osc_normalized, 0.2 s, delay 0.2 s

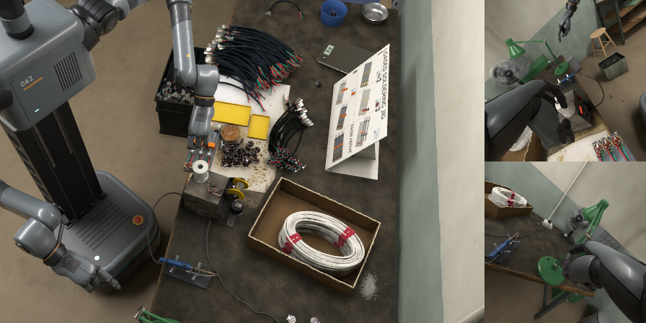R 517 -263 957, 26 5 -96, 95 19 26, 0, tips 35 77 94, 30 110 121, 6 40 64, -13 37 60. L 404 257 961, 4 -5 -100, -55 83 -6, 11, tips 18 -27 107, 26 -65 108, 6 -44 75, -13 -40 66. Base. Camera 1079 -409 2322, -32 44 -84, 76 64 4

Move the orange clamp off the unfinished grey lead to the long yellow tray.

[0.000, 0.000, 0.000, 0.000, 0.000, 0.000, 1.00, 0.000, 0.000, 0.000, 0.000, 0.000, 0.000, 0.000, 0.000, 0.000, 0.000, 0.000, 0.000, -0.146, 0.148, -0.202, 0.008, 0.010, 0.043, 0.76, 0.000, 0.000, 0.000, 0.000, 0.000, 0.000, 0.000, 0.000, 0.000, 0.000, 0.000, 0.000, 0.000, 0.000, 0.000]
